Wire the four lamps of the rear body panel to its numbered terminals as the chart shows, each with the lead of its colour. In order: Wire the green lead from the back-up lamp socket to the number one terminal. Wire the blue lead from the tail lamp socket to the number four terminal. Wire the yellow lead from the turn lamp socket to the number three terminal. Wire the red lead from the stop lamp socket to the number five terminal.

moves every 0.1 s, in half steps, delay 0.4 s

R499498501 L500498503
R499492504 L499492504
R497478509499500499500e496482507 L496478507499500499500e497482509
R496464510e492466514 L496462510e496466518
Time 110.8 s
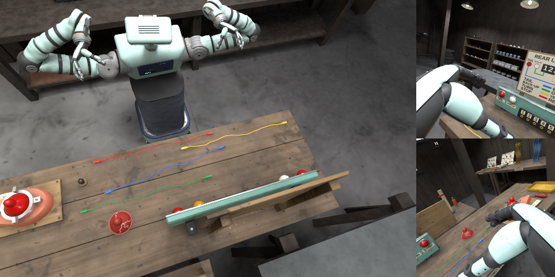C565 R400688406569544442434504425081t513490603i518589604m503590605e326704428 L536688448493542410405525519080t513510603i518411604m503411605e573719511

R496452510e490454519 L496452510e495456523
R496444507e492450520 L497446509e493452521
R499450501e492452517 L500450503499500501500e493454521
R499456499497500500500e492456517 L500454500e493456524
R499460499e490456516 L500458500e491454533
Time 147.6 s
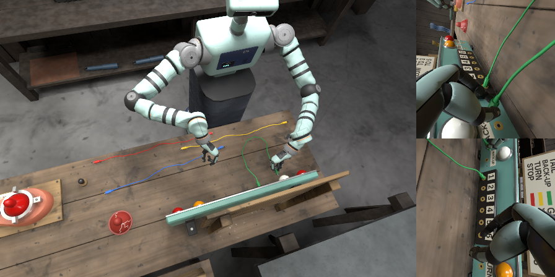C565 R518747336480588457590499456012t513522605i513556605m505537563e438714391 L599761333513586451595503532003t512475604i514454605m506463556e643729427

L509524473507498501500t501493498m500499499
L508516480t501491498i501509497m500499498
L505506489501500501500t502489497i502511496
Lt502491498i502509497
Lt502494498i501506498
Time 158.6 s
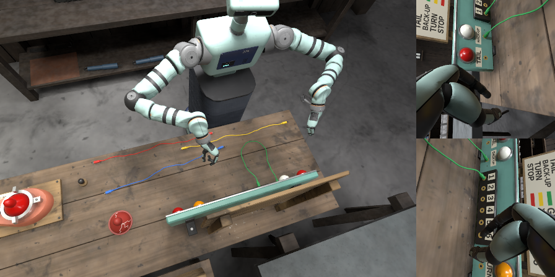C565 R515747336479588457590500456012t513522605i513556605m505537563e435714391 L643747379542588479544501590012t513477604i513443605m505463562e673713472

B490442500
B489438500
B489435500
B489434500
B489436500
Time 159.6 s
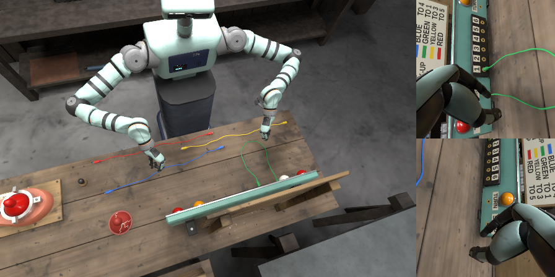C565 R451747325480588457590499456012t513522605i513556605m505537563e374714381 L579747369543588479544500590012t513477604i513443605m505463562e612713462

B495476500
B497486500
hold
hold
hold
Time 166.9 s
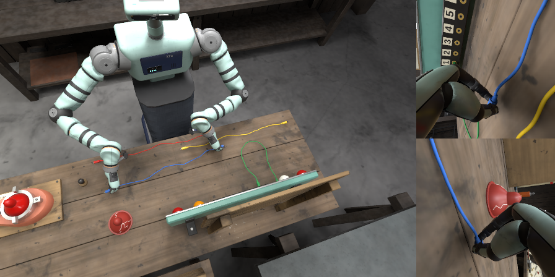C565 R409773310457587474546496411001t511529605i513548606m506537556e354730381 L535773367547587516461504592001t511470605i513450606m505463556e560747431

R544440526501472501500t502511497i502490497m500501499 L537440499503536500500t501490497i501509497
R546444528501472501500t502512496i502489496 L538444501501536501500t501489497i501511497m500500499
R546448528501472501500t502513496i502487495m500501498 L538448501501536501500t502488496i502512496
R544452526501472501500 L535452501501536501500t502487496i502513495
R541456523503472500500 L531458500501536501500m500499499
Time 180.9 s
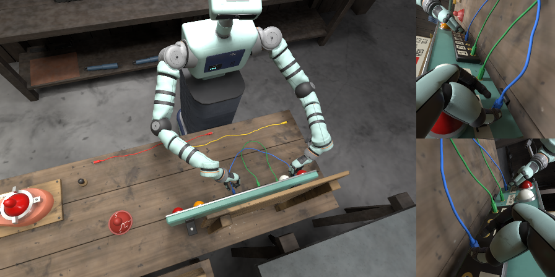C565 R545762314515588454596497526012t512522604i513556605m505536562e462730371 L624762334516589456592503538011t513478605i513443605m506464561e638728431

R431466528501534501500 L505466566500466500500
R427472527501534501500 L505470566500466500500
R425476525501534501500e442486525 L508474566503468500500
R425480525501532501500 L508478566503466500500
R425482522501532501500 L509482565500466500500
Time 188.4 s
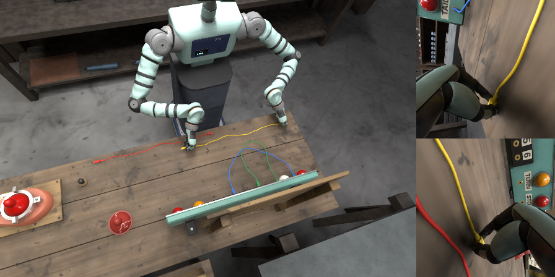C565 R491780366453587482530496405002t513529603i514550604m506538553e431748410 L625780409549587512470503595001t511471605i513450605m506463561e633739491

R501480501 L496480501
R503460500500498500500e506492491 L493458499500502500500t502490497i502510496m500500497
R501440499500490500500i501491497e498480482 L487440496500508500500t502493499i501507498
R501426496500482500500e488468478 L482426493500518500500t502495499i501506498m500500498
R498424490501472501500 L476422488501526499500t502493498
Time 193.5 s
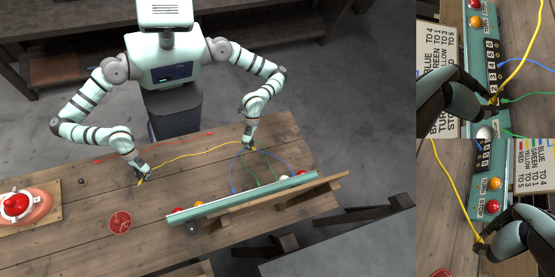C565 R449737312480586454592500461002t512530603i513550604m506538553e369719360 L565737352544586475548500588002t511471605i513451605m506463555e599718439

R575514495499478499500 L487514465499522501500
R590518493500474497500 L485520458499528501500
R599524496500470497500 L484524454499530501500t501493498
R599528496499468499500 L482528452499530501500t501492498i501508498
R599532493499466499500 L482532452499532501500t501491497i501509497m500500499
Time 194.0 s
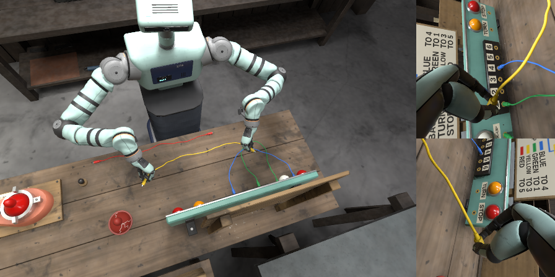C565 R457739311484587453595500468002t512530603i513550604m506538553e377722356 L563738348542586472554500584002t511471605i513451605m506463555e597721436

R596536490499466496500 L484536454497534500500t501489497i502510497
R589538489499464496500e573530496 L487540454496536501500t502488497i502511496m500500498
R579540487499462496500 L489540456497538503500t502487496i502512495
R562540488499464496500 L494538460499536501500
R544534487499468496500 L497534469499532501500i502512496
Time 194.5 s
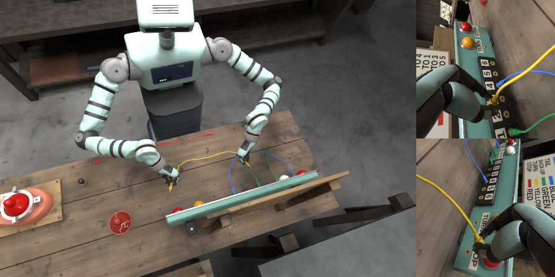C565 R487748308501587450600499499002t512530603i513550604m506538553e398730350 L558748333530587460578501562001t511471604i513451605m506463555e592727428

R527528487500476497500 L500528477497524500500
R514520488500486497500 L501520484499514499500
R504508496499494499500 L500508494500506500500
R499500501 Lt502492498i501509497
L497496503t502495499i500506498
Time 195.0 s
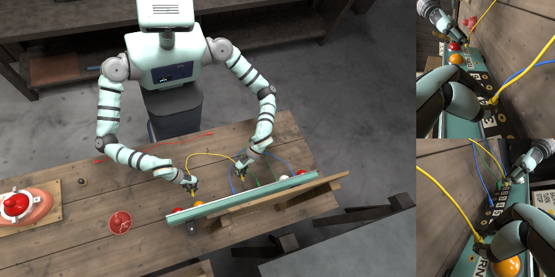C565 R503758304517587453596497528002t512530603i513550604m506538553e412733350 L557758323515587452593504537001t510470605i514451605m506463553e586732420

Lm499500501
L499498501t502494498m499500502
hold
R500504494t501511496i502489496 L500504497503500500500t501492498i501507498m500500501
R503518483503500500500t501512496i502488496 L501518490506498500500t501491498
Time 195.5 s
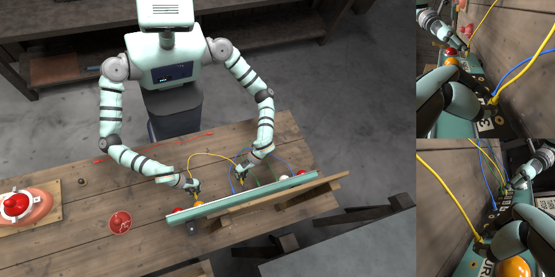C565 R504761303519586453595497532002t512530603i513550604m506538553e413734350 L557760321513586452594504533002t511471605i513451605m506463553e585732419

R505526477 L503528486507498501500
R505526474 L504528482506498503500m500500499
R505520477500502500500 L504520484506496503500i502509497
R503510483 L501510490
R501502493500500500500 L499502496i501508497
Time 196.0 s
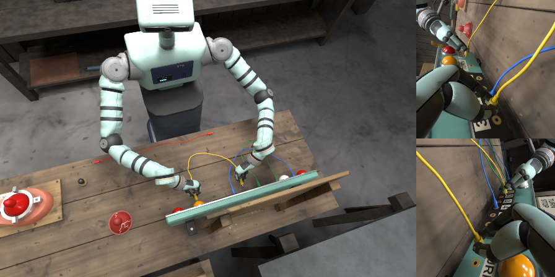C565 R505764300519587455595496532001t512530603i513550605m506538553e416734350 L557764319513588454594503534001t511471605i513451606m505463555e582733416

R499498499 L500498500500500500500
hold
Lt502492497
hold
R500496500501500501500 L499496501
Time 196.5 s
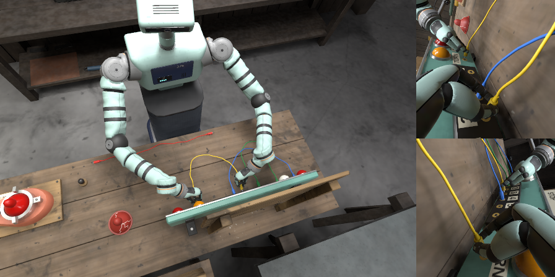C565 R506768295519587455595496532001t512530603i513550605m506538553e419734350 L558769316513590458593504535001t511471605i514451605m505463554e580733413

R501496499503500503500 L499496499
R503496497 L501496496
R501496496 L501496496
R500498494 L500496494
R500498494 L498498493
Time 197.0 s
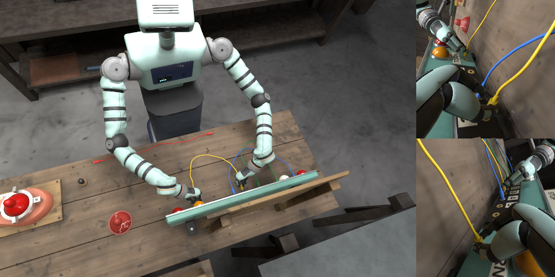C565 R506768295518588456595497532001t512530603i513550605m506538553e421733350 L558769316512590458593504535001t511471604i513451605m505463554e579733413

hold
R500498497 L500498497499500499500t501490497i502509497
Lt501488497i502511496m500500499
Lt500487496i502512495
Lt501486496i502514495
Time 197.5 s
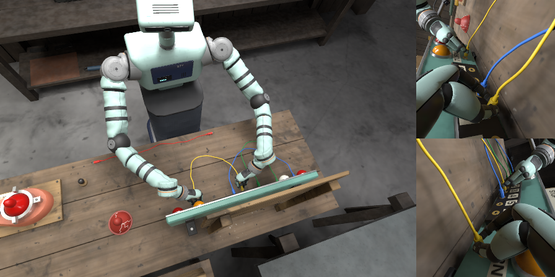C565 R507768294518588456595497532001t513530603i513550605m506538553e422733350 L559769314512590458594504535001t512471605i513451605m505463554e578733411

Rt501519492i503481491 Lt501478492i503520491
R499496496t501521491i504479490 L500498497t502474489i504524488
R500498494501500499500i503478490 L500498494t502474488
R503498494t501522491 L501496493
R501498490 L503498491
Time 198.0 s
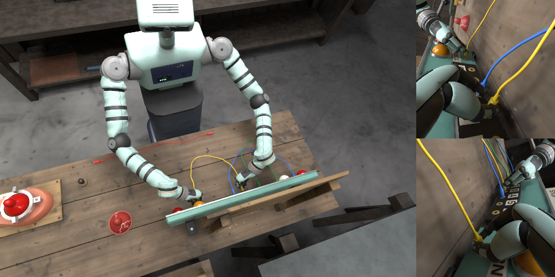C565 R507768293518588456595497532001t513530603i514550605m506538553e423733350 L559769314513590457594504535001t512471605i514452605m505463553e578733411

R500500489 L503500491
R501502487 L503500489
R501502487 L504500487
R500500486 L504500487
hold
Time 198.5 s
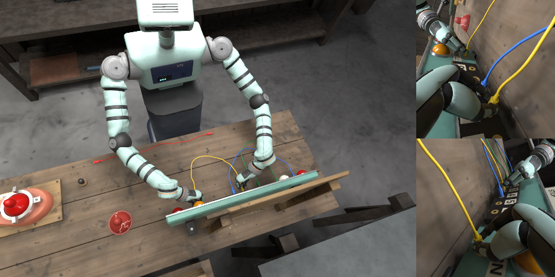C565 R507768293518588457595496532000t514531603i513549605m506538553e424732349 L559769313513590457594503535000t513470605i515452605m505463553e577732410

R500502486
L503498489
R501500490
L500498494
Rt498521490i504477489 L500500492
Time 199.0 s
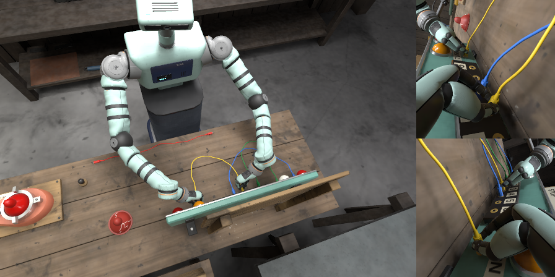C565 R508768292518588457595496532000t515532603i513550605m506538553e426731349 L559769312513590457594503535000t513470605i515452605m505463553e576732408

R500502492 L501502493
R498502490 L503502491
R498500490 L504500493
hold
L503500491
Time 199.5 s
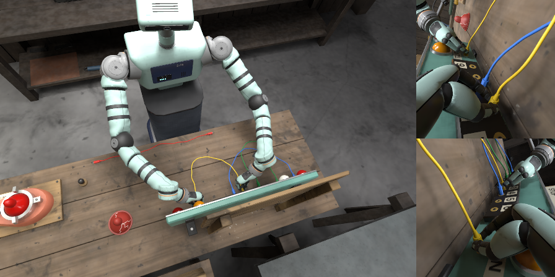C565 R508768291518588457595496532000t515531603i515549605m506538553e426731349 L559769312513590457594503535000t513470605i515452605m505463553e576732408

R501500493 L501500493
R500500497 L500498497
R499498501 L497498500
R499498501 L497496503
R497496503 L497496503
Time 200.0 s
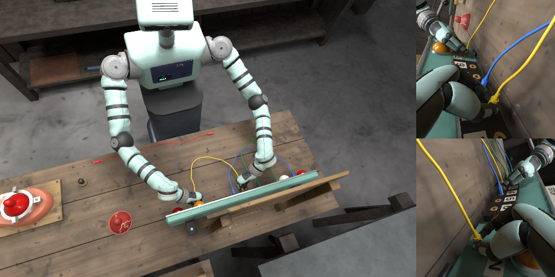C565 R508768291518588457595496532000t515531603i515550605m506538553e426731349 L559769312513590457594503535000t513470605i515452605m505463553e576732408

hold
hold
Rt500516493i502483492 Lt501480492i503519491
Rt499506498i500494498 Lt500493498i501507498
Rt500499500i499500500 Lt500501500i500499500
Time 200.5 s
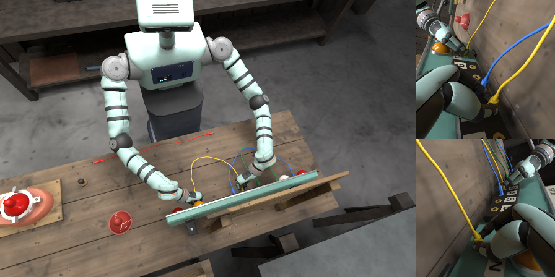C565 R507768292518588457595496532000t513531603i515549605m506538553e424732349 L559769312513590457594503535000t512470604i514452605m505463553e577732409

Rt500499500i498501500
Rt499499500i499502500 Lt500501500i500498500
Rt500498500i500502500 Lt500502500i500498500
Rt500496500i500504500 Lt500506500i500494500m500500501
Lt500506499i499494500m500502503
Rt499496500i499502500m500499502 Lt501504500i499496500m500501506
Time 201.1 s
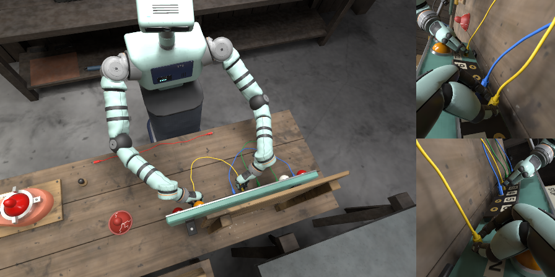C565 R507768291518588457595496532004t513529604i515552605m506538553e424732349 L559769312513590457594503535004t512473605i514450605m505463553e577732409

Rm500499506 Lt501501500i499498500m500500505
R499494504i498501500m500498506 L499494504m500500505
R493482510t500498501m500499506 L497482511m500500504
R483468517500502500500m500500504 L497468520500498500500m500500502
R468458522500510500500m500500502 L498456531500492500500m500500502
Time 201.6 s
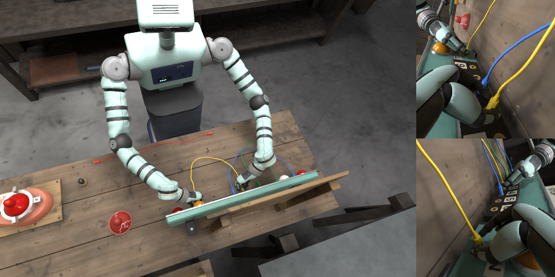C565 R507768291518588457595496532009t513524604i514555605m506537555e424732349 L559769312513589457594503535012t512478605i513444605m505464558e577732409

R454452528500518500500m500500502 L499450541501484499500m500499501
R435452529500526503500m499500501 L504450548501476499500
R423456528500532503500 L509456554500470500500
R411462525501534501500m500501501 L512460556499468499500
R406468523501532501500 L514466555500468497500
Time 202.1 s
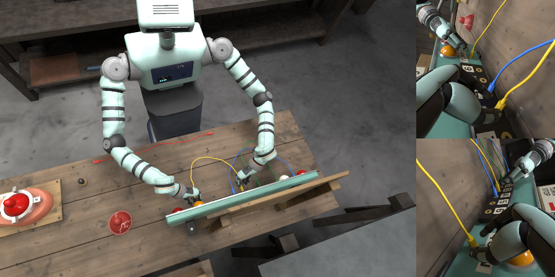C565 R499759297513588455597497522011t513522605i513556605m506536561e414731349 L559759320518589459590502544011t513478605i513444605m505464562e584730415

R404474521501532501500 L516472555501468499500e523488542
R403478520501532501500 L518476553501468499500
R401480518501534501500 L519480555501470499500
R401484518500534503500e430486532 L519484555501470499500
R404488518500534503500 L519488552501468499500
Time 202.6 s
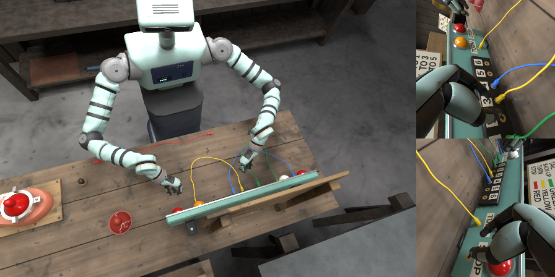C565 R477751302499588453600498494012t513522605i513556605m506537562e390728352 L563751333529589465575502566012t513478605i513444605m505463562e593725430

R411490517501532501500 L516490549500468497500
R427492512501528501500 L513492541500474497500
R444496512500520503500 L510496532501482499500
R470498508500512503500 L505498518500490500500
R490496502501504501500 L503498506500496500500
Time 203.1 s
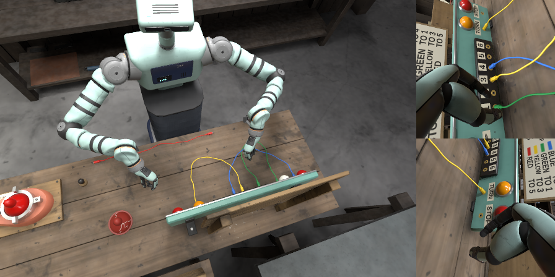C565 R451747307485588455593498464012t513522605i513556605m506537563e370723362 L569747348540588475552501586012t513478605i513444605m505463562e598721441

R499498501 L501498501
hold
hold
B493496500
B480491500
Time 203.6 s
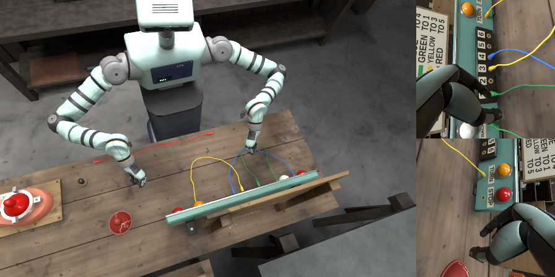C565 R443747309479588458590500456012t513522605i513556605m506537563e365721365 L571747352542588479544500590012t513478605i513444605m505463562e599720444

B467485500
B457480500
B450477500
B448476499
B450477499
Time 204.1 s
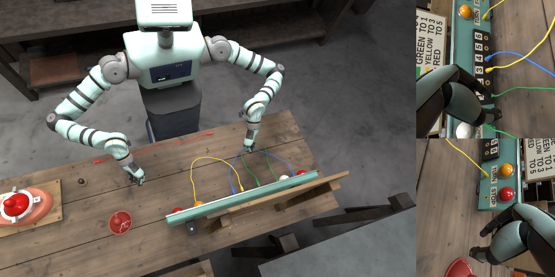C565 R438748314479588458590500456012t513522605i513556605m506537563e358720372 L566748357542588480544500590012t513478605i513444605m505463562e594719451

B456480500
B465485500
L504500499 B478490500
B491496500
hold
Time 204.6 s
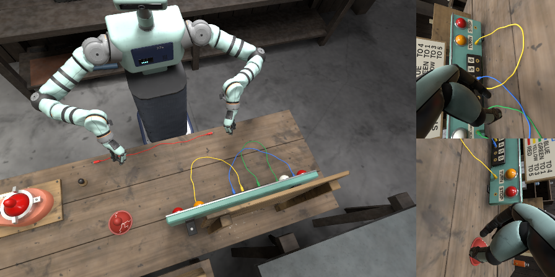C565 R415747338479588458590499455012t513522605i513556605m506537563e339721392 L542746381543588479544500590012t513478605i513444605m505463562e573720471

hold
hold
R496492507
hold
hold
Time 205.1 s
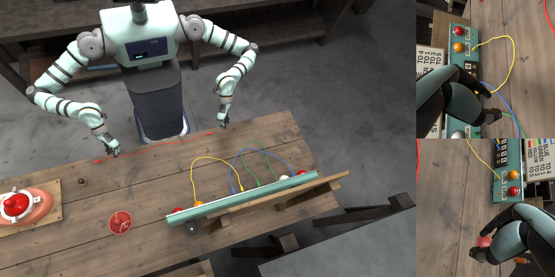C565 R413748340479588458590500456012t513522605i513556605m506537563e335721397 L540747383542588479544500590012t513478605i513444605m505463562e569720475

hold
hold
hold
R480504503500508500500t500497500i500503500 L486506506500492500500t500503500i500497500
R459514502497518500500t500492500i500508500 L473516507499482499500t500508500i500492500
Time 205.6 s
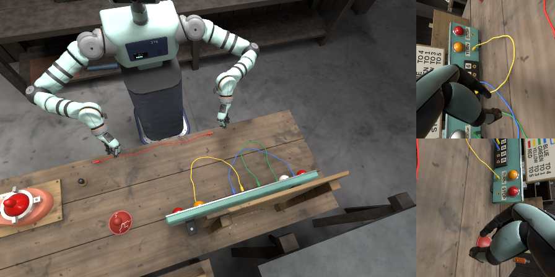C565 R413747341479588458590500455012t513522605i513556605m506537563e334720397 L540747384542588479544500590012t513478605i513444605m505463562e569720476

R445524499497528500500 L462522508499474499500
R438530498497534500500 L456528508499468499500
R438534498497536500500 L458534506499466499500
R441536498499538501500 L462536505499464499500
R449536498499538501500 L465536505497464497500
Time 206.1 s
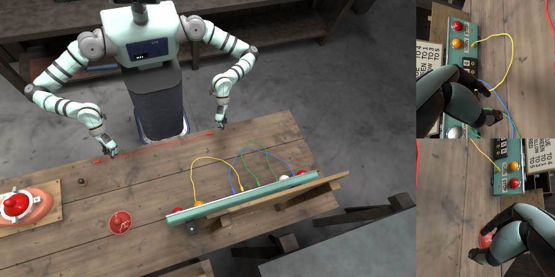C565 R405750341474588460583499445020t513517605i513562605m506537563e331721401 L535750385545588484533500594020t513483605i513438605m505463562e567724472

R458536498497538500500 L468536505497464497500
R465538499497538500500 L473538505499464499500
R470538502497538503500 L480538503499464499500
R479536502497536503500 L486536503497466497500
R486532500497532500500 L489536503497470497500
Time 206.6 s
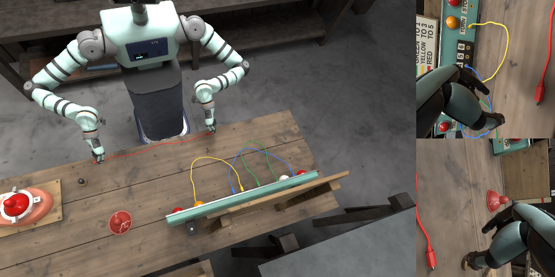C565 R390761340462587470559498419024t513514605i513564605m506537563e327725407 L525761386549587498500502600023t513486605i513436605m505463562e556738461

R492532500497522500500 L493534504499480499500
R496530501499510501500 L497530503500490500500
R500516503 L499516501500496500500
R500502503500502500500
L500498503
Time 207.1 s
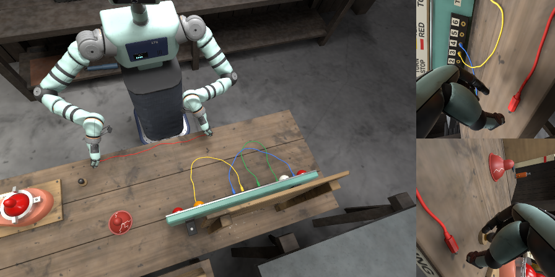C565 R384772340454587481532496405024t513514605i513564605m506537563e332735408 L521772387549586511471504596023t513486605i513436605m505463562e544750457

hold
hold
hold
R501496501
R503496503
R503496503
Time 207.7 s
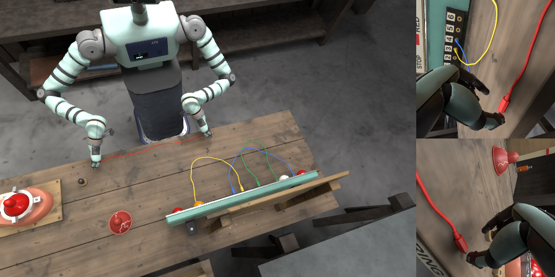C565 R383774340453587482530496405024t513514605i513564605m506537563e333737409 L521774387549586512470504595023t513486605i513436605m505463562e543751457

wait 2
R504492513
R509488522500498500500
R509494522
R507504518
hold
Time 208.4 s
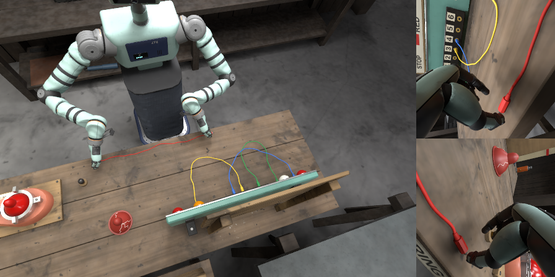C565 R384774341454587482530496405024t513514605i513564605m506537563e333737409 L521774387549586512470504595023t513486605i513436605m505463562e543751457

hold
hold
R501508504499498501500t500506500i500495500 L500508503t500494500i500505500
R501518504 L499520504
R500520503500498500500t500506500i500495500 L499522504t500494500i500505500
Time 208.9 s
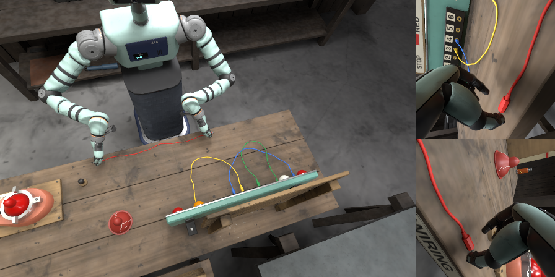C565 R386774344454587482531496405024t513514605i513564605m506537563e333738410 L521774387549586512470504595023t513486605i513436605m505463562e543751457

R500516503t500502500i500498500 L497518503t500498500e503496497
R500512503t500508498i500492498m500500499 L499512501500498500500t500493499i500507499e503494497
R501506501t500502500i500498500m499500500 L501506501t500498500i500502500e501498499
Rt501507499i500494499m500500499 Lt501493498i500507498
Rt503513497i502489497m500500497 Lt503486496i502513496m500500497
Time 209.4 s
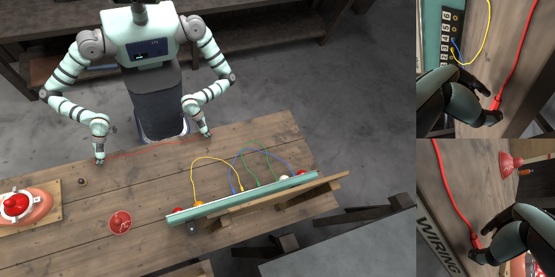C565 R386779344454586481532496405015t513520605i513559605m506537563e333739411 L520779387549586512470504595015t513480605i513441605m505463562e543751458

Rt503517495i502484495 Lt502501500i500499500m500500501
Rt502497501i499504501m500500501 Lm500500501
Rt502492502i498508502m500500502 Lt502507502i499493502
Rt503491502i499510502 Lt502507502
Rt503491502m500500501 Lt502507502i499498501
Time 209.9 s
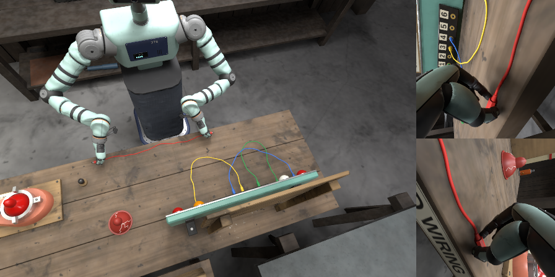C565 R386780344453586481532496405002t511529603i514549603m505537560e334740411 L521780387549586513469504595003t512472603i514450603m505463561e543750457

Rt502502501i500497501 Lt501498501i499504500
Rt502504501i500495500 Li500505500
Ri500494500 Lt501496501i500506500
Rt502506500i501492499 Lt502495500i501506500
Rt502506500 Lt502495500i501506500
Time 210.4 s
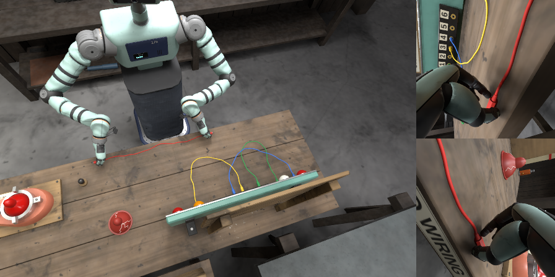C565 R386779344454586481532496405009t511526604i512557606m505537562e334740411 L521780387549586513469504595008t511475604i512445606m505463562e543750457

Rt502507500i501494500 Lt502494500i501506500
Rt502505498i500497499 Lt502495499i501504499
Rt503509496i501493497m500500498 Lt502491497i501508497m500500498
Rt503514494i502489495m500500497 Lt503487495i502512495m500500497
Lt503487495
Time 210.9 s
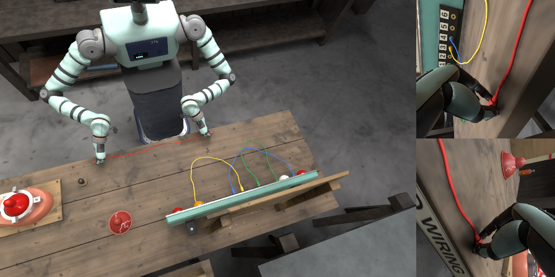C565 R386779345453586481532496405002t511528606i513550606m505537562e334740411 L521780387549586513469504595003t511472605i513451606m505463562e543750457

Rt503512496m500500497 Lt503486495i503513495m500500497
Rm500500497 Lt502487496i502513495m500500497
R500490503 L497492503
R504472501 L496474501
R513450501501496501500t502510497i502490497m500500497 L500450500500506500500t502489497i502511496m500500497
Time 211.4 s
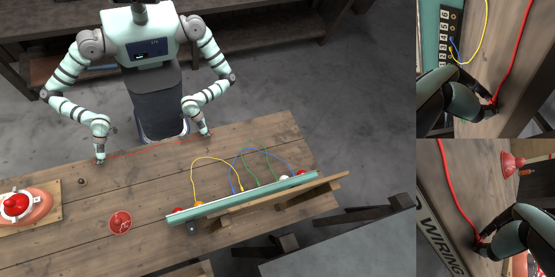C565 R386779344454586481532496405000t511530604i513550605m506537559e334740411 L521780387549586512469504595001t512471604i513451606m505463559e543750457

R524432501501488501500t501506498i501494498 L506432500500514500500t502492498i501508498
R535422501500478500500t501505499i500495499 L514424500500522500500t502493498i501506498e534462494
R547422501500468500500 L523424500503530500500i501507498e551444499
R554426499501464501500i501494498 L530426498503534500500t501491498i501509497e558434509
R557430499501462501500t501508498i501493498 L534430497501536501500t501490497i501510497m500500499
